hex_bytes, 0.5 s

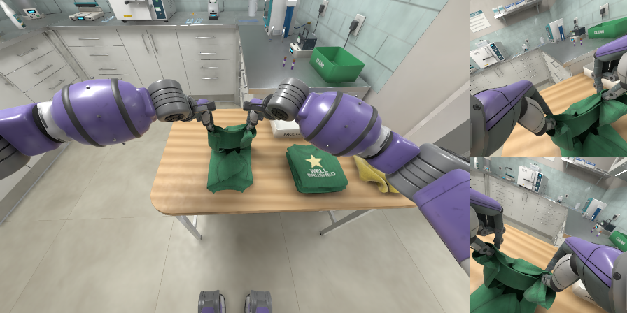R 49 365 427, -24 97 9, -4 -11 99, 0, tips 16 39 123, 17 54 124, 7 45 63, -10 43 56. L -82 363 422, 24 97 11, 4 10 -99, 0, tips 16 -38 123, 17 -54 124, 7 -45 63, -10 -43 56. Base. Head 0 52. Camera 1312, 0 78 62, 100 0 0

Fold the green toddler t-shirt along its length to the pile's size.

7F28C07FA897806822FFF8008008008008008008008008008008008008017367F876C7FD7DEFFF800800800800800800800800800800800800800800800800800
